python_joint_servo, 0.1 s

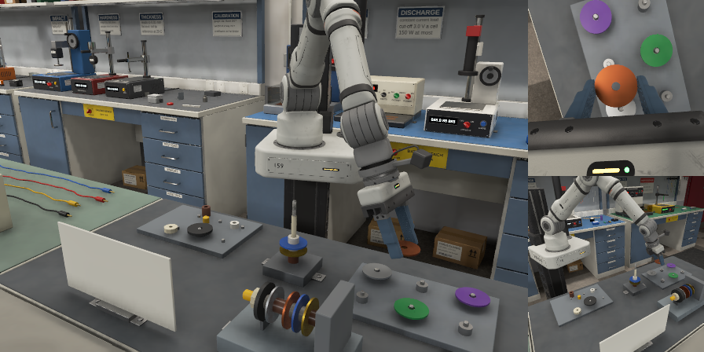R joints -21 45 90 34 31 110, 659 293 95, 18 37 -91, 89 -45 -1, 54. Torso joints 504. Base. Camera 1400 225 466, -92 -23 -32, -25 97 0
arm.servo_j([-0.358, 0.777, 1.577, 0.587, 0.543, 1.928])
arm.gripper.move(0.054)
torso.move(0.504)
base.move(0.000, 0.000, 0.000)

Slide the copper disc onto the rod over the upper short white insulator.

arm.servo_j([-0.286, 0.689, 1.666, 0.593, 0.550, 1.905])
arm.gripper.move(0.048)
